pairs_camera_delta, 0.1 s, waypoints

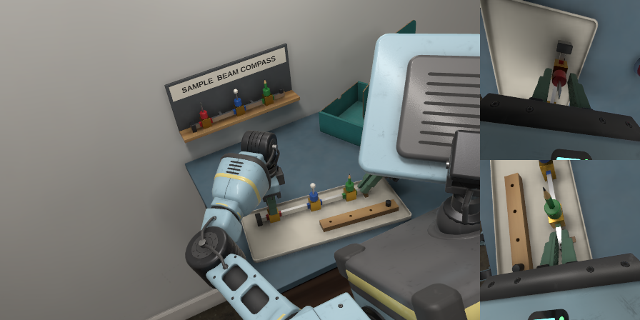R 345 75 1214, -49 75 44, -21 -59 78, 7. L 85 123 1182, 19 76 62, -18 -60 78, 29. Base. Camera 898, -17 -77 -62

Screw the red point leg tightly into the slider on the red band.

R: position x=+1 y=+0 z=+0 rotation rx=-0.3 ry=+0.5 rz=-0.2 grip=-7 | L: rotation rx=-4.8 ry=-20.5 rz=-16.1 | base forward=+0 left=+0 turn_left=+0.0
